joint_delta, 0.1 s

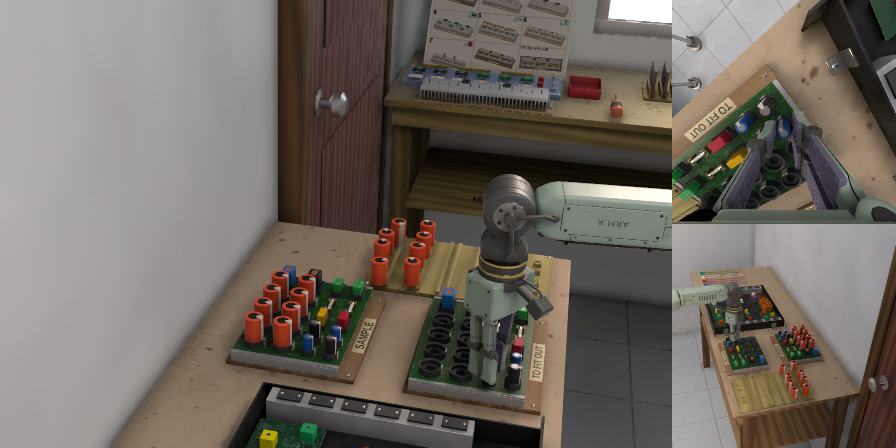R joints -40 108 95 75 72 90 -137, 831 19 48, 0 0 -100, 98 22 0, 20. Torso joints 567. Base. Camera 1544 939 809, -40 -81 -43, -90 44 3

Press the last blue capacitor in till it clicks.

R502511493492492513504500 B500500500
